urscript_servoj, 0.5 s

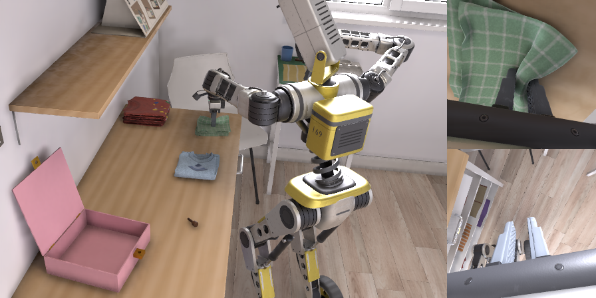R joints 124 66 -108 127 -85 83 -124, 394 -248 251, 30 2 -95, 6 -100 0, 18. L joints 85 5 -118 40 110 -70 98, 577 102 14, -3 2 -100, 91 -42 -3, 17. Torso joints 342. Base. Camera -1008 992 1002, 73 -44 -53, -48 -87 6
servoj([2.1622, 1.1598, -1.8771, 2.2095, -1.4912, 1.4525, -2.1685]) # right
rq_move(212) # right
servoj([1.4885, 0.0812, -2.0619, 0.7004, 1.9126, -1.2283, 1.7107]) # left
rq_move(215) # left
set_torso([0.342])
set_base([0.000, 0.000, 0.0000])

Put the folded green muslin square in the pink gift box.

servoj([2.1620, 1.1588, -1.8770, 2.2079, -1.4907, 1.4524, -2.1691]) # right
servoj([1.4844, 0.0846, -2.0644, 0.7099, 1.9082, -1.2182, 1.7182]) # left
rq_move(227) # left
set_base([0.000, 0.000, -0.0004])
